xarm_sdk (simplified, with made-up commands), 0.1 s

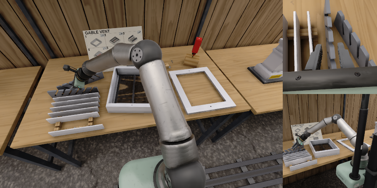R 601 460 111, 21 69 -70, 97 -8 21, 30. Base. Camera 8 138 695, 62 -10 -78, -17 -99 0
arm.set_servo_cartesian([600.5, 459.8, 110.7, 163.0, -43.1, 97.4])
arm.set_gripper_position(234)
base.move(0.0, 0.0, 0.0)

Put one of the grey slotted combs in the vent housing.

arm.set_servo_cartesian([606.6, 466.6, 99.2, 161.6, -43.5, 99.4])
